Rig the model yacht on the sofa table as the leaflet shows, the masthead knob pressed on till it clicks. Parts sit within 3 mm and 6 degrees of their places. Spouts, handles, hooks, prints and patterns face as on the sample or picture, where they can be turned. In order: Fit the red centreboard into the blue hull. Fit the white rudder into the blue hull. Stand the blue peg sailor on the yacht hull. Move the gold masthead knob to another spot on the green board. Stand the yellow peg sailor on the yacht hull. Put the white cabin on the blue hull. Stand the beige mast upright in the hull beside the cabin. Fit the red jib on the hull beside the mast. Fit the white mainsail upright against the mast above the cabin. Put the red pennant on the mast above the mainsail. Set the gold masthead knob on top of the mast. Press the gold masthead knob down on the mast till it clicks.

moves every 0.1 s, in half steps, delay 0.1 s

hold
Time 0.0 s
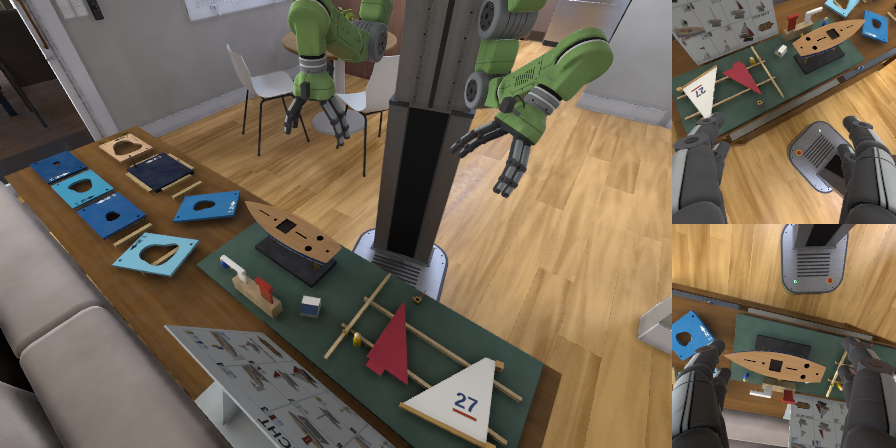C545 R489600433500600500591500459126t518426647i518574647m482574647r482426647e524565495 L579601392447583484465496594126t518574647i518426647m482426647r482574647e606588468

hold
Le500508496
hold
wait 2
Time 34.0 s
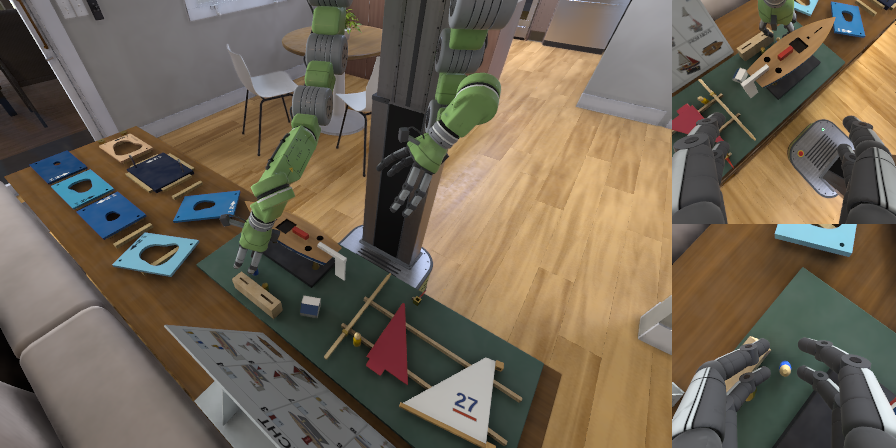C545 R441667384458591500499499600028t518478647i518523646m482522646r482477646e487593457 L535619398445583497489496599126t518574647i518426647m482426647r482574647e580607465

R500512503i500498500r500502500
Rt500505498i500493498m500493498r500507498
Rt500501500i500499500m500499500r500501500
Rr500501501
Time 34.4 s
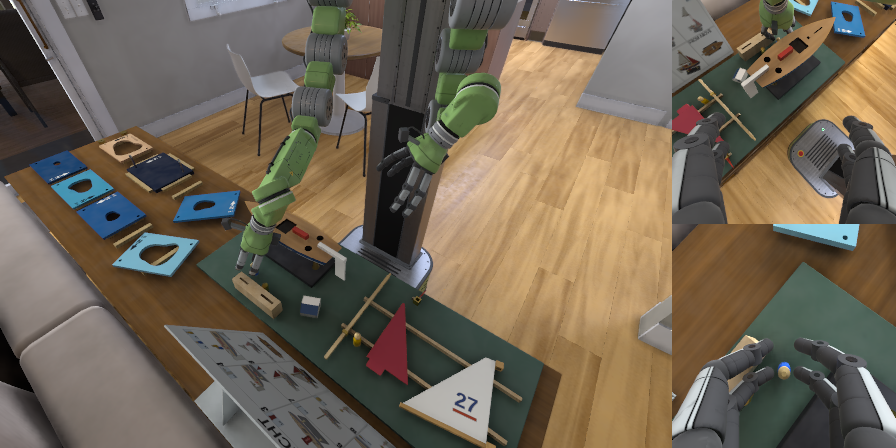C545 R440669384458591500499500600021t518482646i518518646m482518646r482481646e487594456 L535619398445583497489496599126t518574647i518426647m482426647r482574647e580607465

Rt500498501
Rt500502500i500499500m500498500r500501500
R500502500t500505500i500496500m500496500r500505500
Rt500505500m500496500r500505500
Rt500505500i500496500m500496500r500505500
Rt500505500i500496500m500496500r500505500
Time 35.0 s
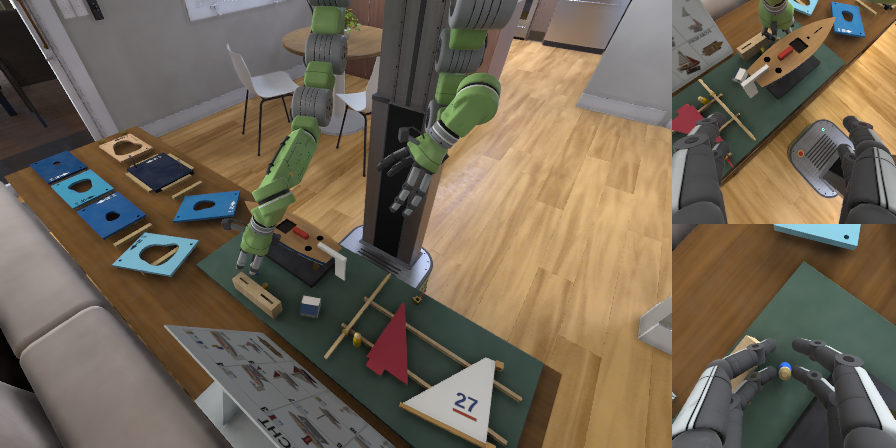C545 R440669384458591500499500600014t518486647i518516646m482515646r482485647e486594456 L535619398445583497489496599126t518574647i518426647m482426647r482574647e580607465

Rt500505500i500496500m500496500r500505500
R500500503t500505500i500496500m500501500r500500499
Rt500505500i500496500r500500499
Rt500505500i500496500
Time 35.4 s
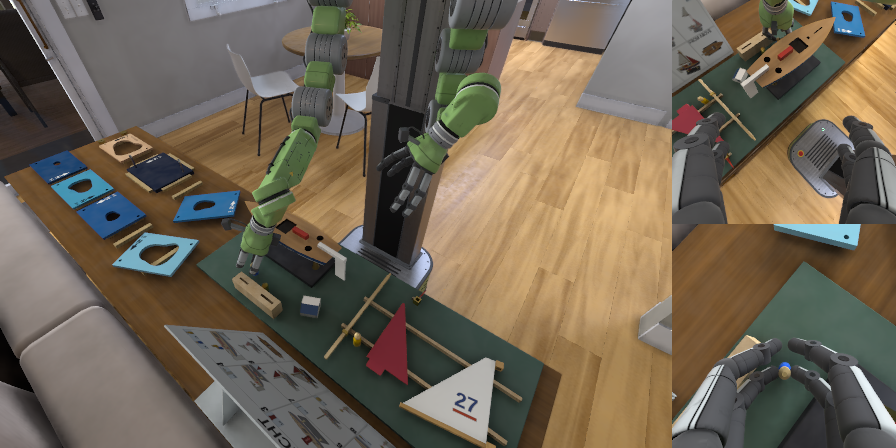C545 R440669384458591500499500600003t518492647i518511646m482515647r482486647e486594456 L535619398445583497489496599126t518574647i518426647m482426647r482574647e580607465

Rt500503500i500496500
Ri500495500
Ri500495500
Rt500504498i500495497m500494498r500505498
hold
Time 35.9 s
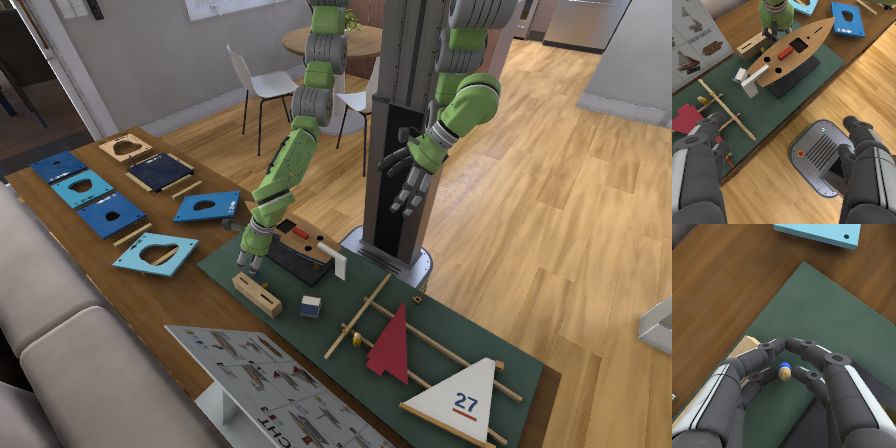C545 R440670384458591500499500600000t518495647i518508647m482515647r482486646e486594456 L535619398445583497489496599126t518574647i518426647m482426647r482574647e580607465

Rt500505498
R501498502i500495498r500505499
hold
hold
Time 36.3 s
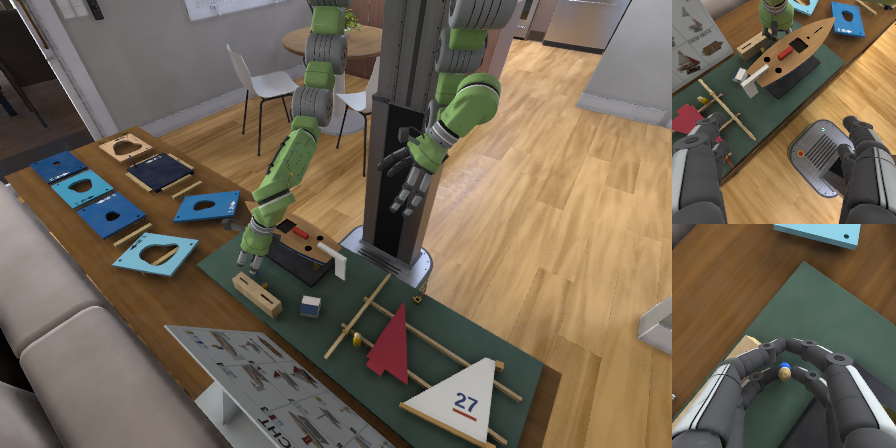C545 R440670384458591500499500600000t518496647i518509646m482514646r482487646e486594456 L535619398445583497489496599126t518574647i518426647m482426647r482574647e580607465

R500492503
R501482502i500495498
R505466503499498498500t500503498
R511450506499494498500
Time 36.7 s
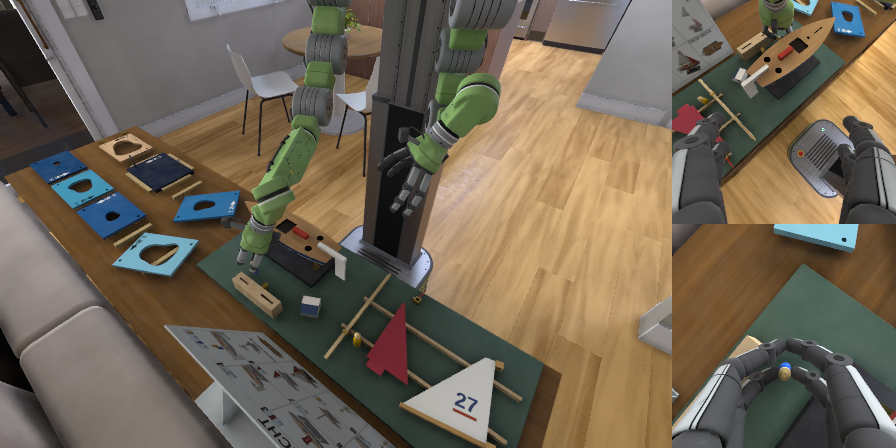C545 R441666384458591499498500600000t518496646i518509646m482514646r482487646e487594458 L535619398445583498489496599126t518574647i518426647m482426647r482574647e580607465

R518436511500492500500
R527426516501488502500
R537420518500482500500i500496498
R547418520500478500500
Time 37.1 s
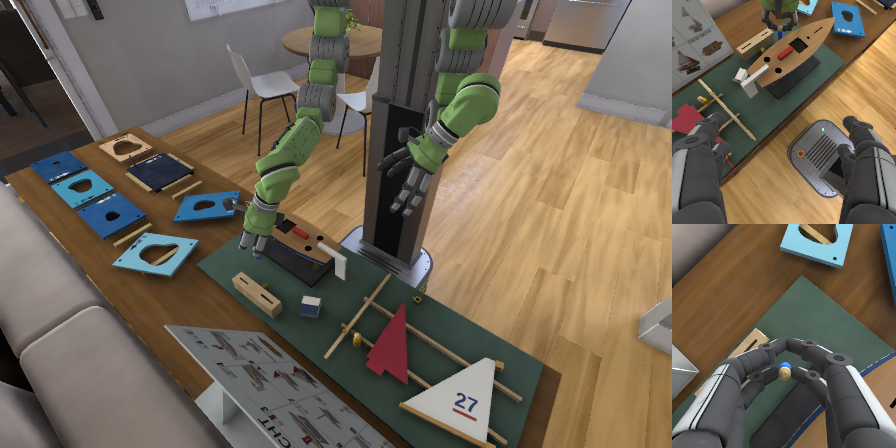C545 R447651386458591495489501599000t518496646i518508646m482514646r482487646e490594465 L535619398445583498489496599126t518574647i518426647m482426647r482574647e580607465

R556424518501474502500
R561436515503472500500
R566454511502470499500t500502499
R569468506500468500500
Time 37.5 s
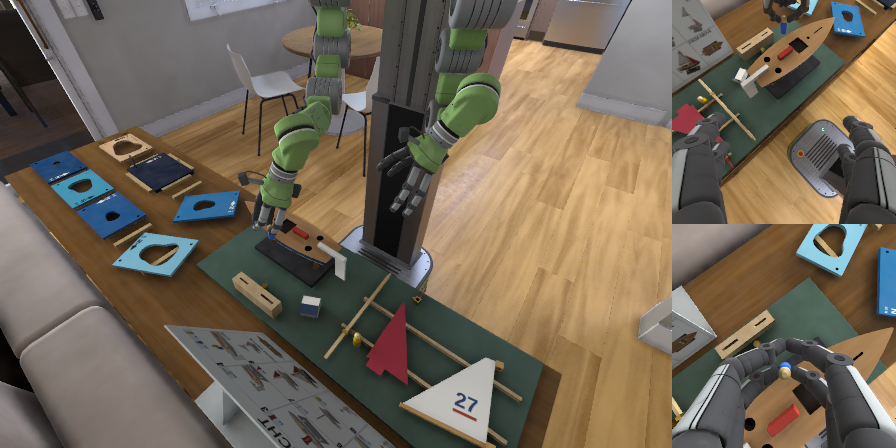C545 R459637389460591486469501595000t518496646i518509646m482514646r482487646e495593473 L535619399445583497489496599126t518574647i518426647m482426647r482574647e580607465

R576480502500466500500
R581488501502466499500
R582496499502468499500
R579504499500470500500
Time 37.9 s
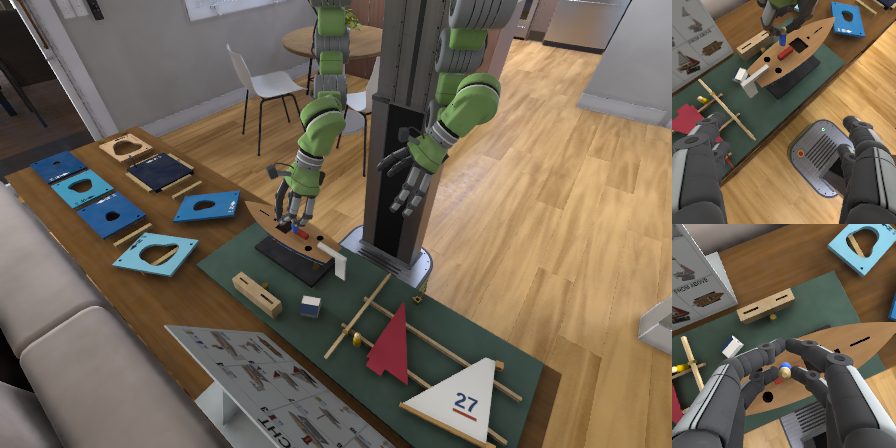C545 R476634389465591477446500584000t518496646i518508646m482514646r482487646e499593479 L535619398445583498489496599126t518574647i518426647m482426647r482574647e580607465

R564512500500476500500
R548518500500482500500
R528520499499490498500
R513518502499496498500
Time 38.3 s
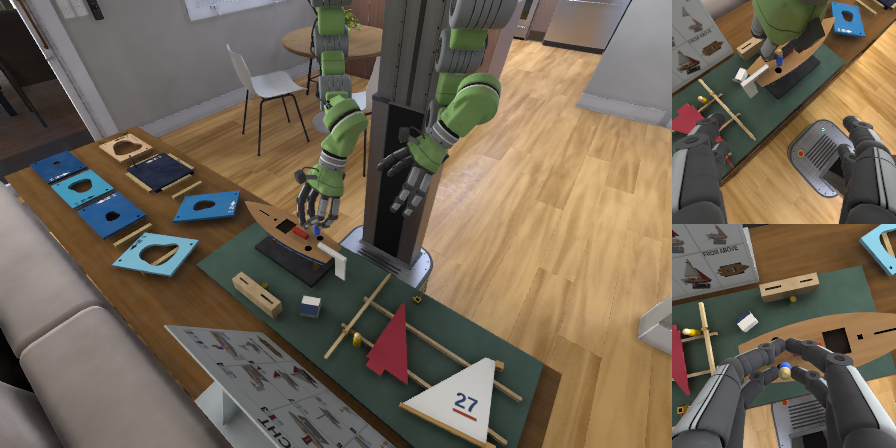C545 R487638388468590472435500576000t518496646i518508646m482514646r482487646e501595481 L535619398445583497489496599126t518574647i518426647m482426647r482574647e580607465

R503512503
R501506502
hold
hold
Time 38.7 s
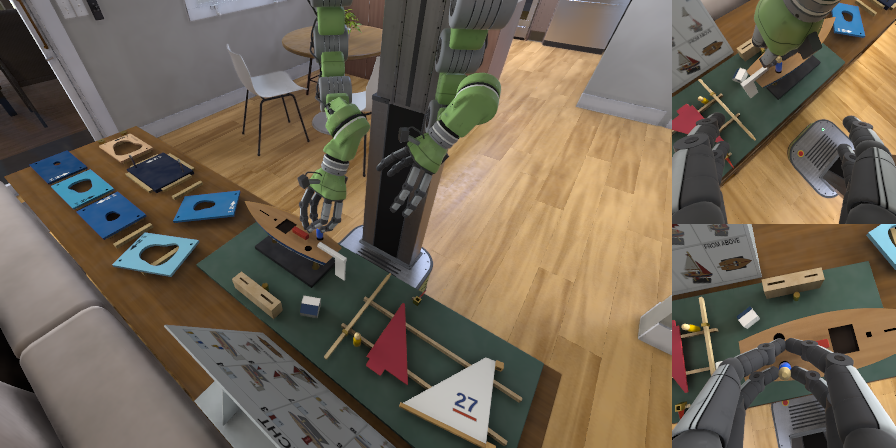C545 R488640388468590472435501576000t518496646i518508646m482514646r482487646e501596482 L535619398445583497489496599126t518574647i518426647m482426647r482574647e580607465

hold
R500500503
R498502501
R498504501500500497500
R498506501
R498506501i500497499
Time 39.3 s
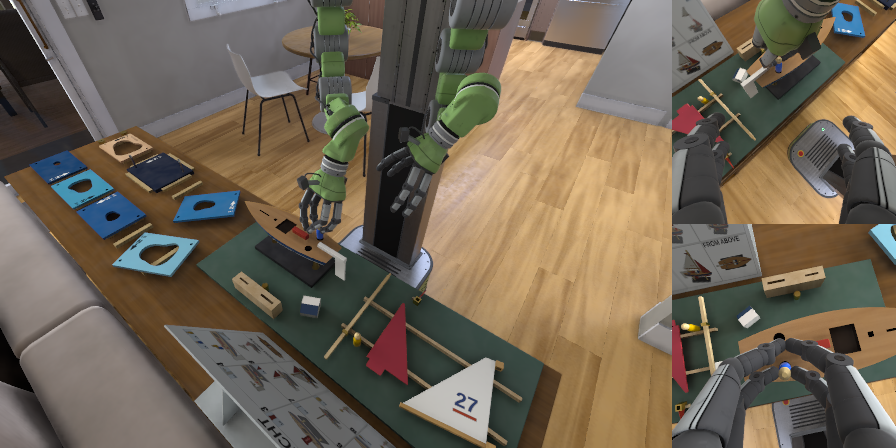C545 R488641388469591472435501576000t518496646i518508646m482514646r482487646e501596482 L535619398445583497489496599126t518574647i518426647m482426647r482574647e580607465

R500508503
R500508503
R501508502
R501506502
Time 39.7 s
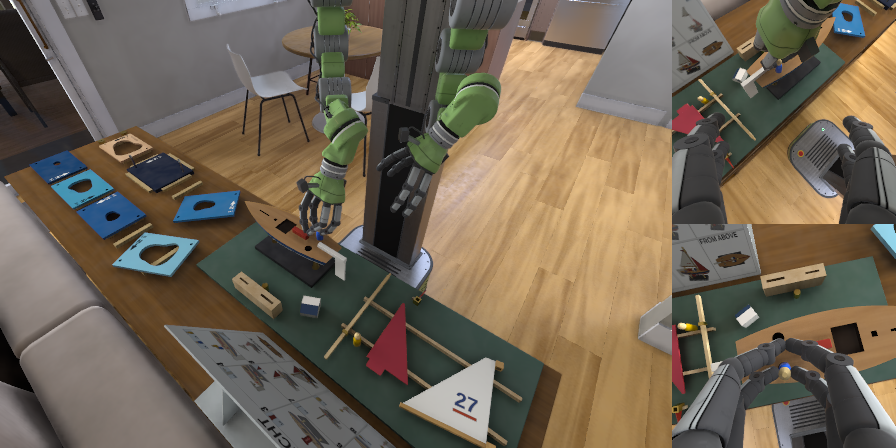C545 R487643388469591472435501576000t518496646i518509646m482514646r482487646e501597482 L535619398445583497489496599126t518574647i518426647m482426647r482574647e580607465

R501504502
R500502503
hold
hold
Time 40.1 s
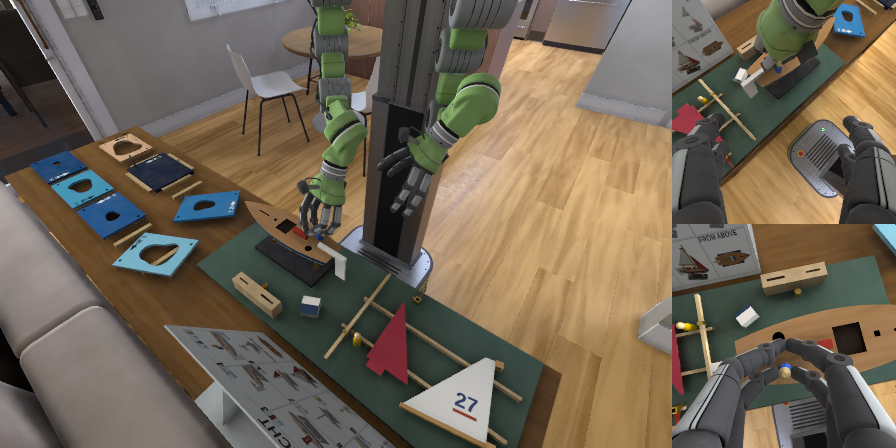C545 R487643388469591472435501576000t518496646i518509646m482514646r482487646e501597482 L535619398445583497489496599126t518574647i518426647m482426647r482574647e580607465

hold
R500502500t500500499i500499499m500497499r500503499
Rt500489501i500508501m500504500r500495500
R500502503t500478501i500519501m500512500r500487500
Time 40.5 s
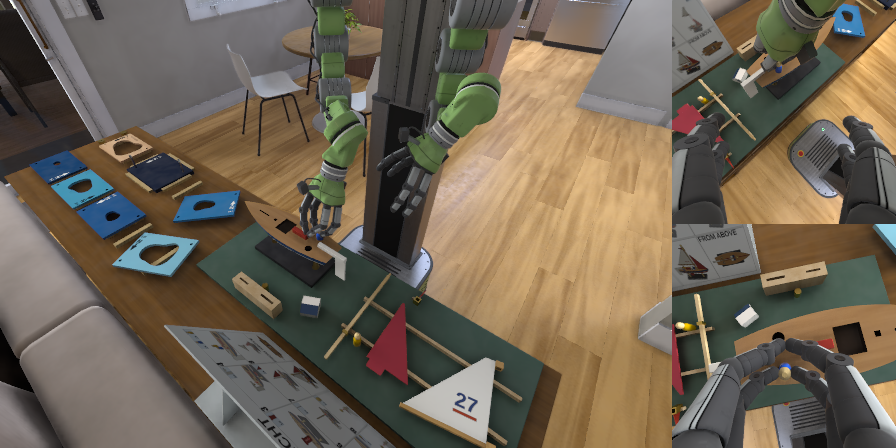C545 R487644388469591472435501576001t518493646i518510646m482515646r482486646e501597482 L535619398445583497489496599126t518574647i518426647m482426647r482574647e580607465

R500500503t500476500i500521500m500515500r500485500
R500494503i500515500
R501484502t500494500i500507500r500494500
R501474502t500499500m500502500
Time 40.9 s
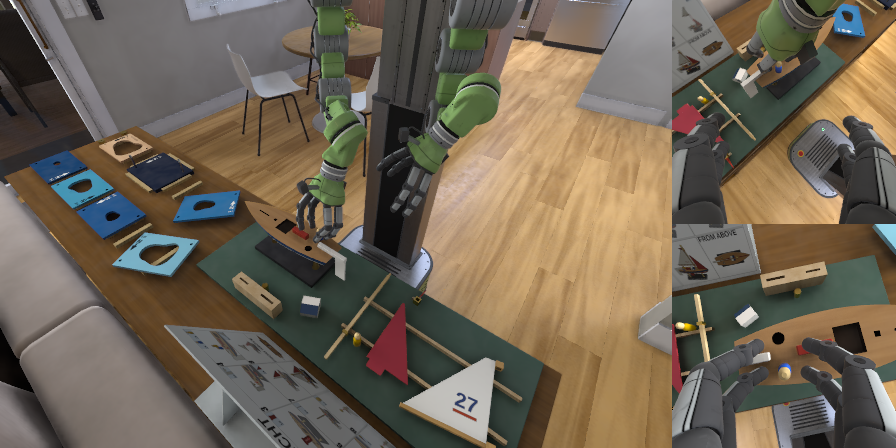C545 R487643388469591472435501576044t518469646i518530647m482529646r482472647e501597482 L535619398445583497489496599126t518574647i518426647m482426647r482574647e580607465

R497466500500498500500
R488470495503498497500t500501500i500499500
R475484487505496496500
R459504475508494493500
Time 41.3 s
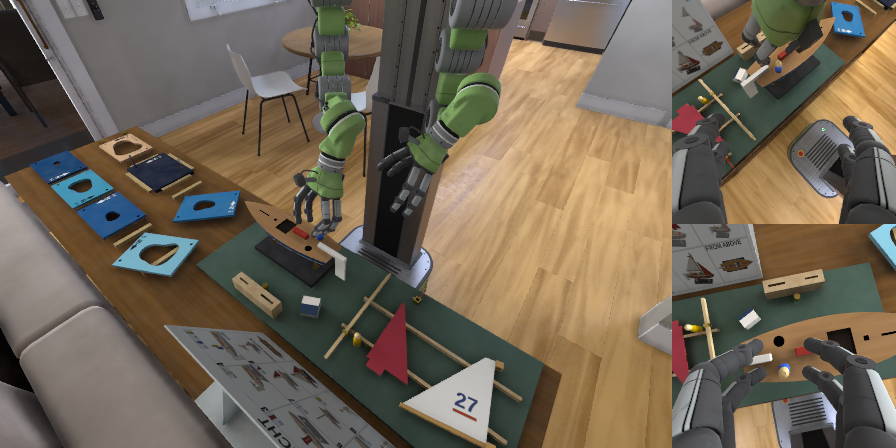C545 R485637387471592473433501575044t518470647i518530647m482529646r482471647e500594479 L535619399445583497489496599126t518574647i518426647m482426647r482574647e580607465

R445524465511492491500
R432536456512490489500
R422542454512490489500
R422546460511490488500
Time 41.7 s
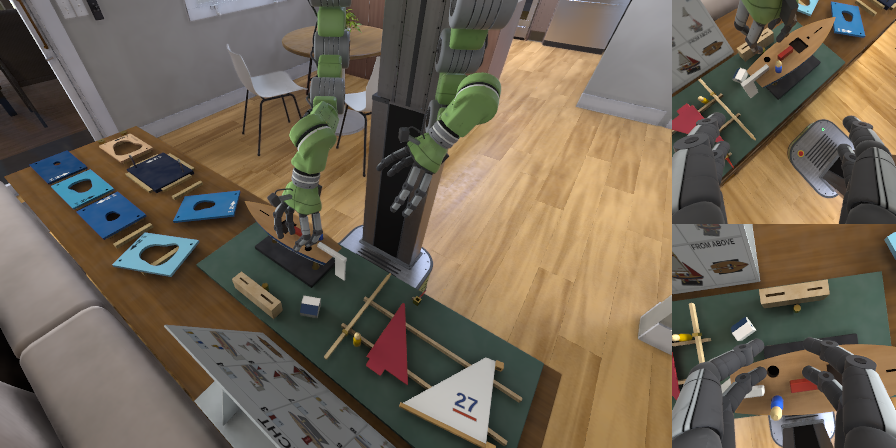C545 R471645378480596480429499570043t518470647i518529647m482529646r482471647e494591466 L535619398445583497489496599126t518574647i518426647m482426647r482574647e580607465

R428554470511488488500
R440564483512490489500e461474449 Le500502500
R455572494509492492500
R473572503505494493500
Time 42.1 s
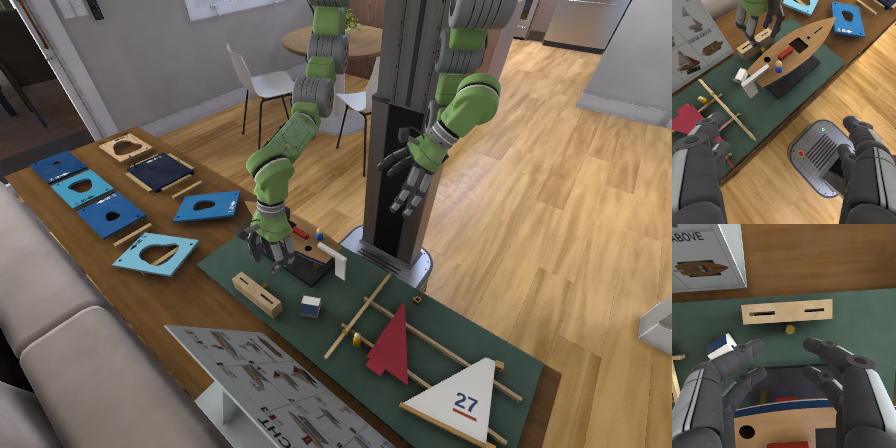C545 R458658373489599488424499565043t518470647i518529647m482529646r482471647e486587455 L535619398445583497489496599126t518574647i518426647m482426647r482574647e580607465

R485564508503496495500
R494544505
R498526504
R500512503498498501500
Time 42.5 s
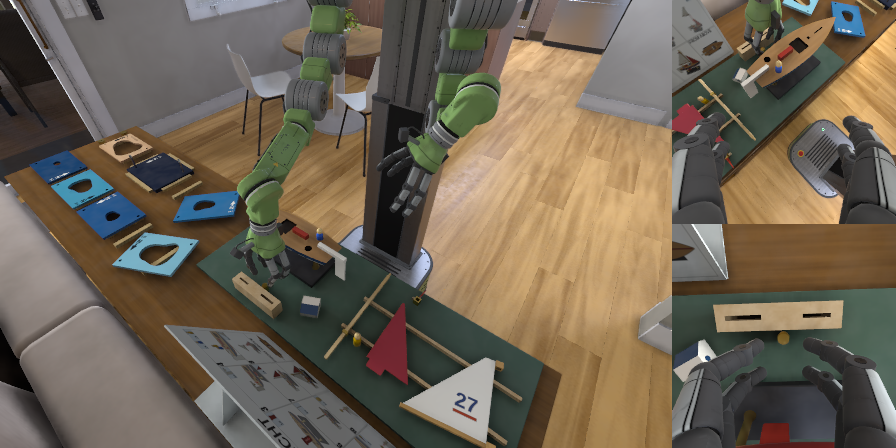C545 R456669374492599490423500563043t518470647i518529647m482529646r482471647e483587452 L535619398445583497489496599126t518574647i518426647m482426647r482574647e580607465

hold
R501498502
hold
R501500502t500503500i500497500m500498500r500503500
R501510502500502500500t500505500i500495500m500495500r500505500
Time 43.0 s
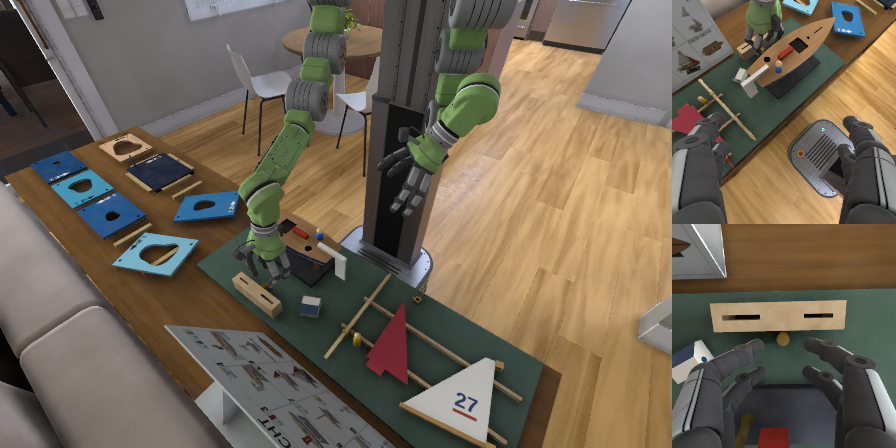C545 R456669374491599489422500563042t518471647i518529647m482529646r482471647e483588452 L535619398445583497489496599126t518574647i518426647m482426647r482574647e580607465

R501520502t500505500i500495500r500505500
R501526502t500505500i500495500m500495500r500505500
R500524500t500501500i500498500m500499500r500501500
R501520502t500504499i500493498m500494499r500506499
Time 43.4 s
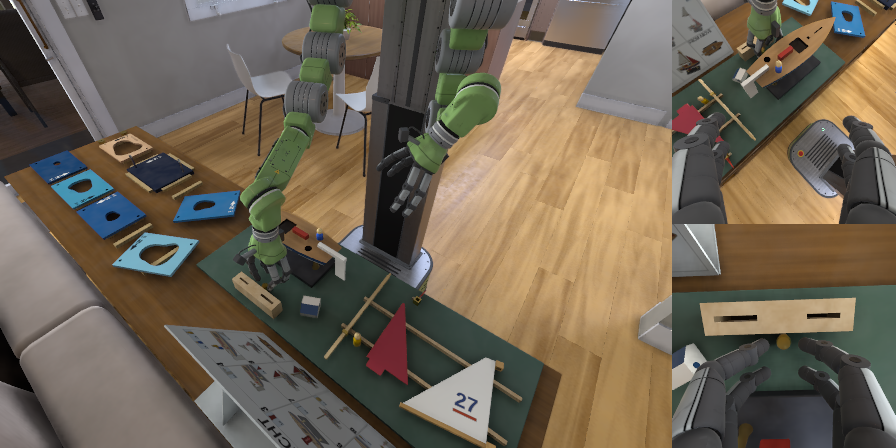C545 R456675374491599490423500563030t518477647i518523647m482524646r482477647e483588450 L535619398445583497489496599126t518574647i518426647m482426647r482574647e580607465

R501512502t500501500i500498500m500498500r500502500
Rt500503499i500496499m500497499r500504499
Rt500500501i500502501m500500501r500499501
hold
hold
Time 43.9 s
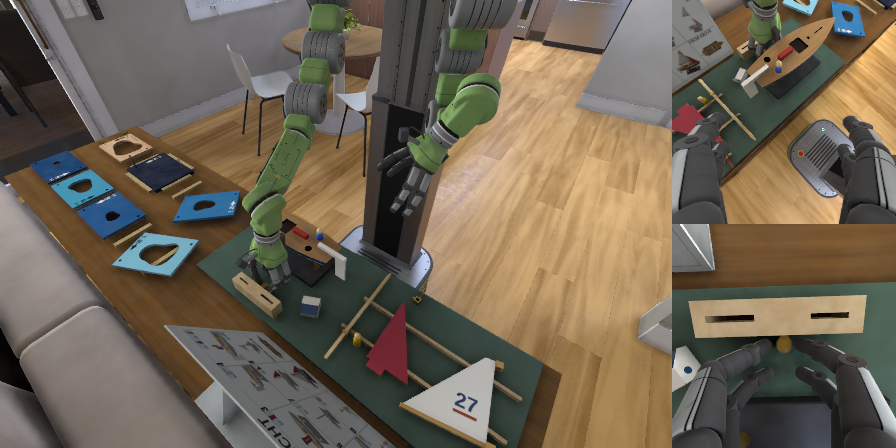C545 R457676374491599489423500563027t518479647i518521647m482521647r482479647e483588450 L535619398445583497489496599126t518574647i518426647m482426647r482574647e580607465

R498500501t500503500i500497500m500498500r500503500
R498502501t500506500i500495500m500494500r500506500
Rt500506500i500495500
Rt500506500i500495500m500495500r500506500
Rt500506500i500495500m500494500r500506500
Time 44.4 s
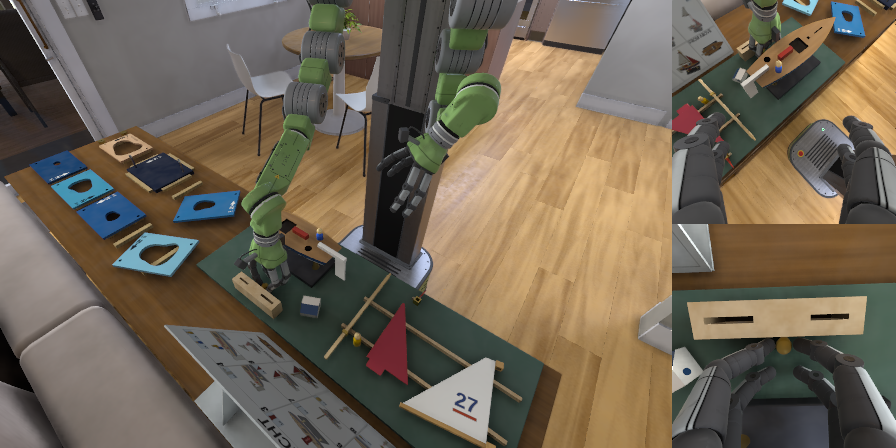C545 R456677374491599489423500563017t518484647i518517647m482517647r482484647e483588450 L535619398445583497489496599126t518574647i518426647m482426647r482574647e580607465

Rt500501500i500499500m500494500r500506500
Rt500500499m500494500r500506500
Ri500499499m500494500r500506500
Rm500494499r500506499
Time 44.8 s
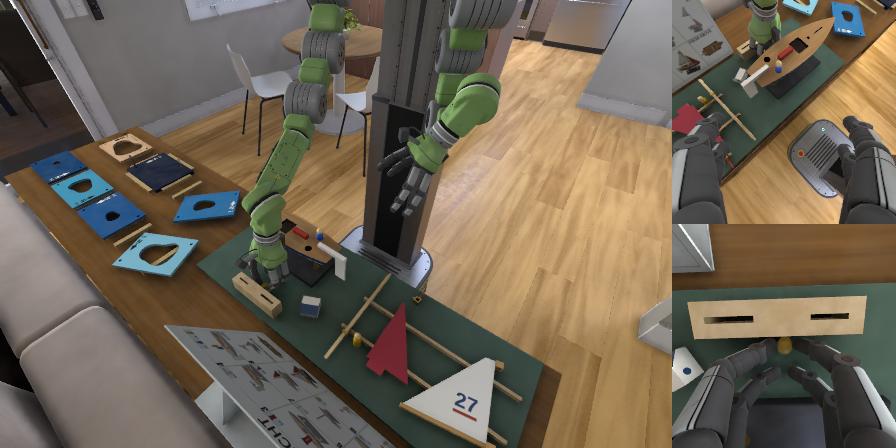C545 R456677374491599489423500563017t518485647i518517647m482510647r482490647e483588450 L535619398445583497489496599126t518574647i518426647m482426647r482574647e580607465

Rt500504498i500495498m500497498r500504498
Rt500509497i500487496m500491495r500510495
Rt500513495i500480492m500484492r500516491
Rt500515494i500478491m500482491r500518490
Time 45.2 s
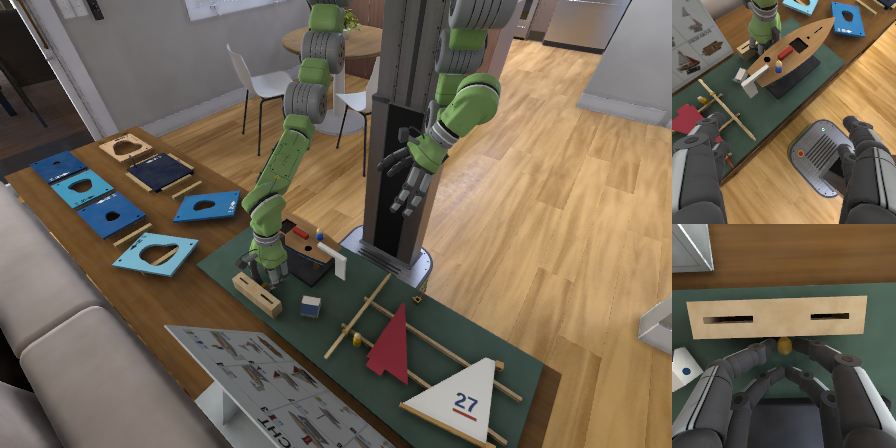C545 R456677374491599489423500563014t518486646i518516647m482506646r482495646e483588450 L535619398445583497489496599126t518574647i518426647m482426647r482574647e580607465

Rt500514494
Rr500517491
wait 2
R501492502
R501480502
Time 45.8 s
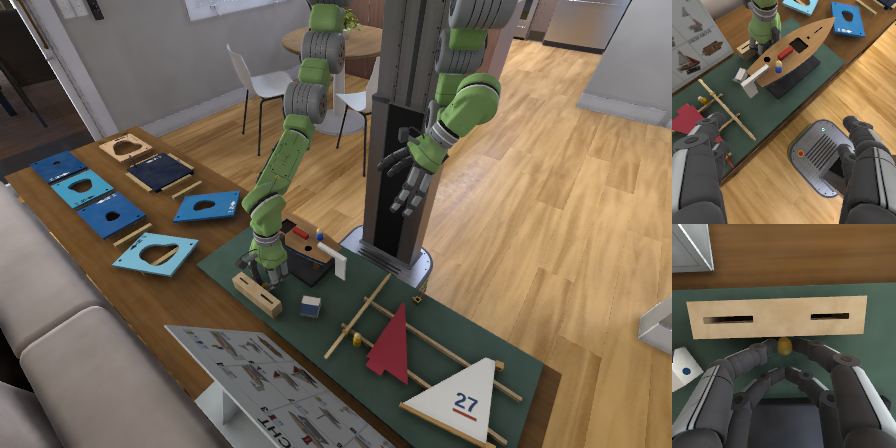C545 R456677374491599490423500563013t518487646i518515647m482506645r482495645e483588450 L535619398445583497489496599126t518574647i518426647m482426647r482574647e580607465

R501462502
R500444503
R500424503
R500410503
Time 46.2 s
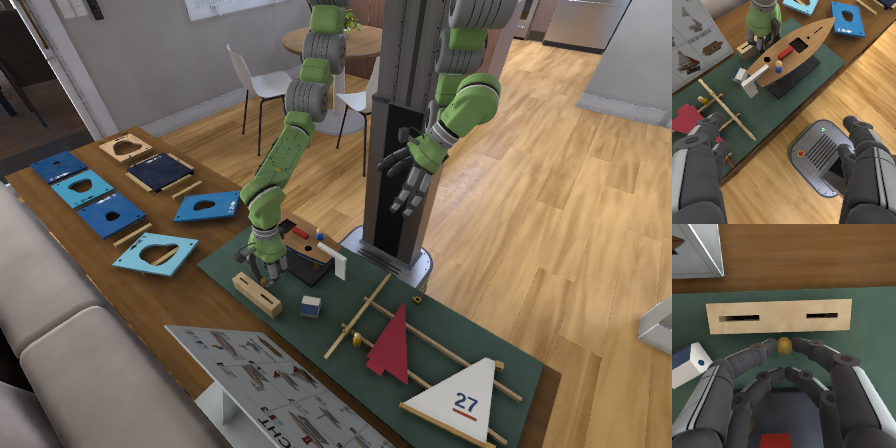C545 R456667374491599489423500563013t518487646i518515647m482506645r482495645e484587453 L535619398445583498489496599126t518574647i518426647m482426647r482574647e580607465

R501402507
R502404514
R508416530
R515436548
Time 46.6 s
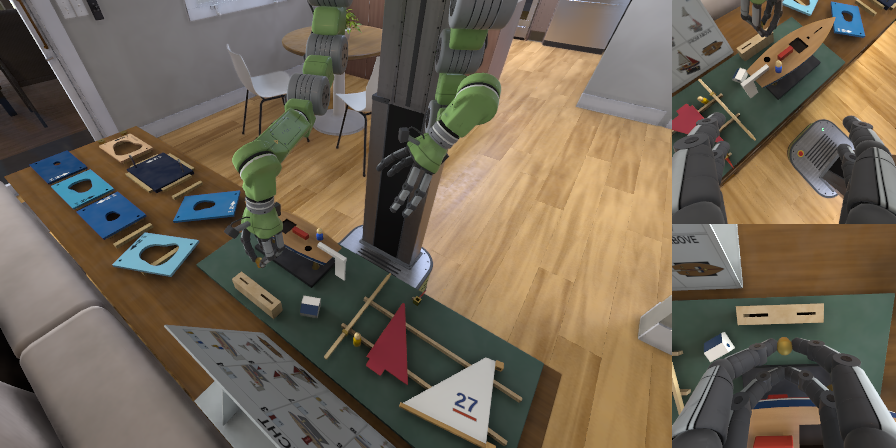C545 R457647376491599489423500563013t518487646i518515647m482506645r482495645e485584458 L535619398445583498489496599126t518574647i518426647m482426647r482574647e580607465

R528462568
R539482583
R552498590
R562506589
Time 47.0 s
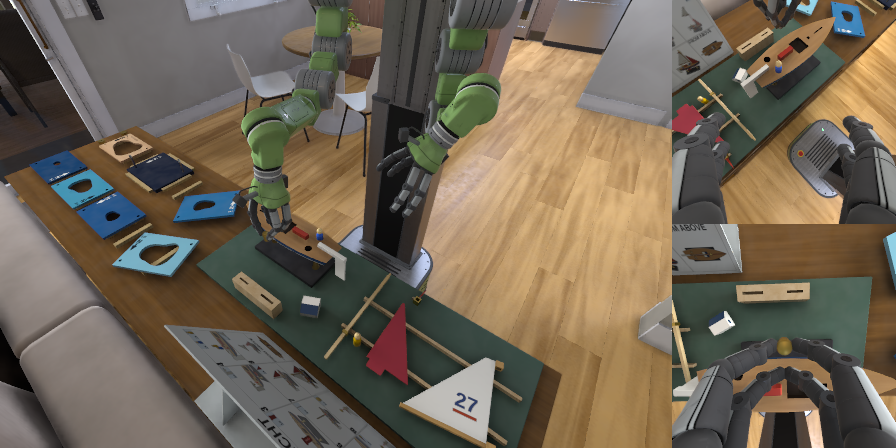C545 R463640390491599488423500563013t518487646i518515647m482506645r482495645e491588474 L535619398445583498489496599126t518574647i518426647m482426647r482574647e580607465

R570510585
R573510580
R576510571
R574512563
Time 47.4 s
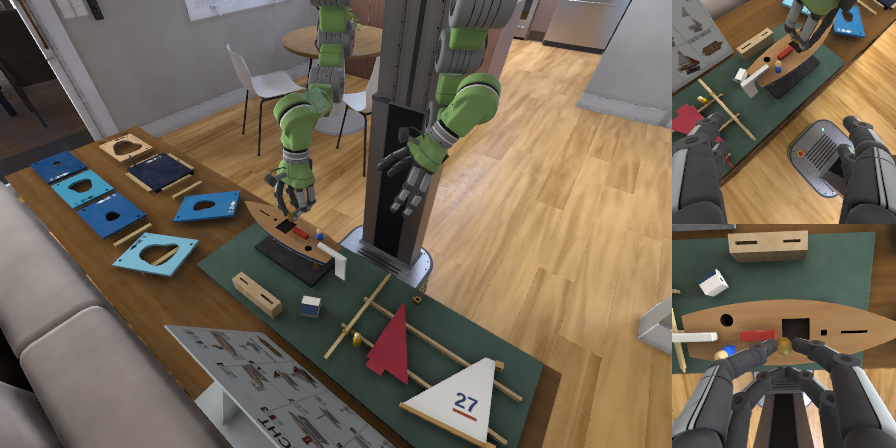C545 R478642408491599489423500563013t518487646i518515647m482506645r482495645e498591492 L535619399445583498489496599126t518574647i518426647m482426647r482574647e580607465

R565528549
R550548536502498499500
R531574520
R515590508
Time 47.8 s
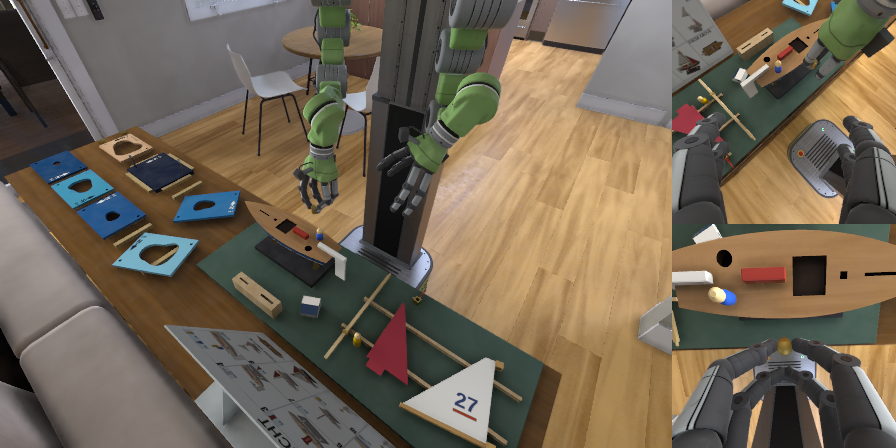C545 R491649417491599489422500563013t518487646i518515647m482506645r482495645e499595501 L535619399445583497489496599126t518574647i518426647m482426647r482574647e580607465

R505594503
R501590502
R498574501
R498554501
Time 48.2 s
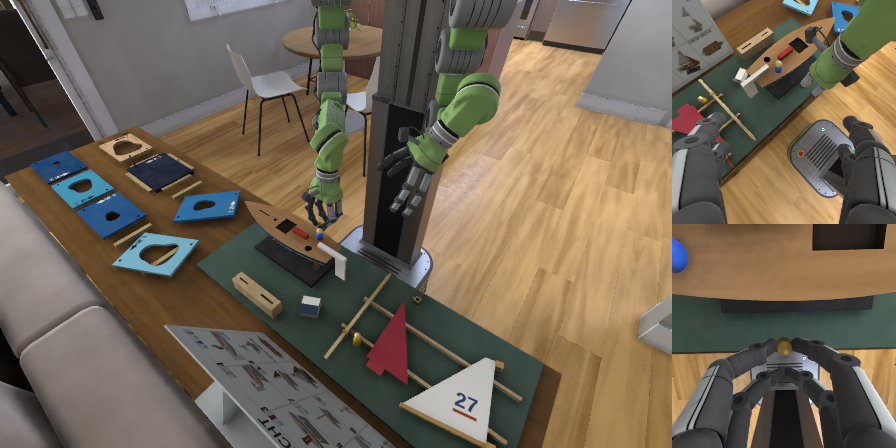C545 R492669418491599490422500563013t518487646i518515647m482506645r482495645e499601500 L535619399445583497489496599126t518574647i518426647m482426647r482574647e580607465

R500534503
R501518502
hold
hold
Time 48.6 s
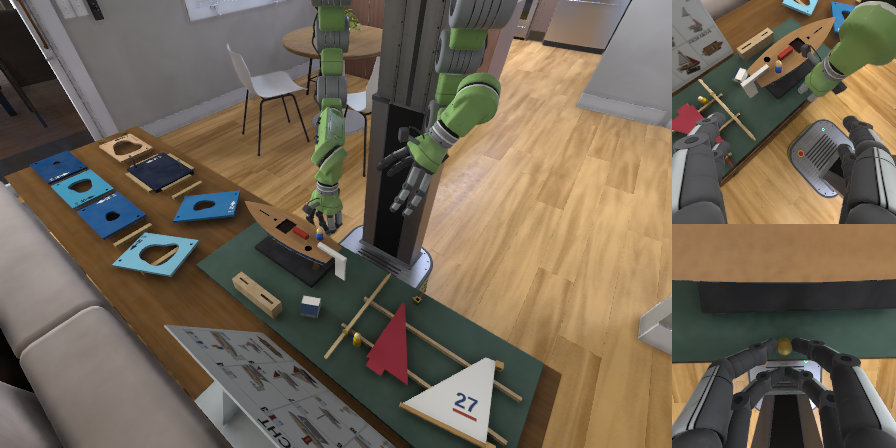C545 R492675418491599489422500563013t518487646i518515647m482506645r482495645e499602500 L535619399445583497489496599126t518574647i518426647m482426647r482574647e580607465

R498500501
hold
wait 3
R500500500501500502500
R500502500503500503500
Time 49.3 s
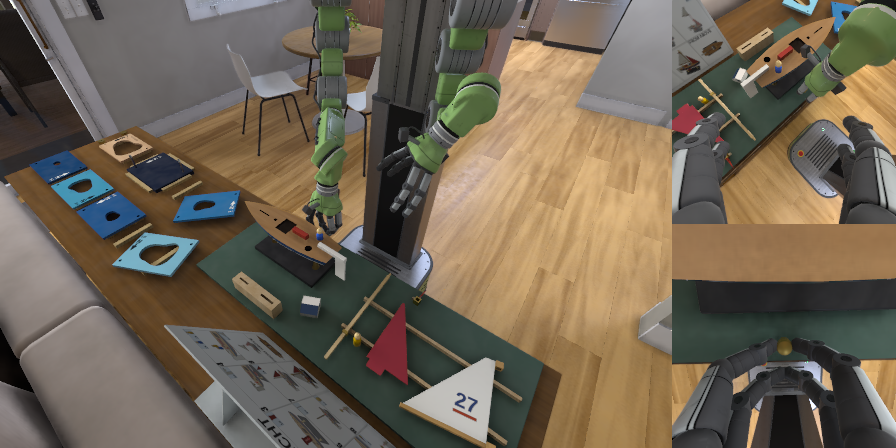C545 R492676417491599490422500563013t518487646i518515647m482506645r482495645e499602500 L535619399445583497489496599126t518574647i518426647m482426647r482574647e580607465

R502504499504500505500
R502506499504500505500
Re499488487
R500502500
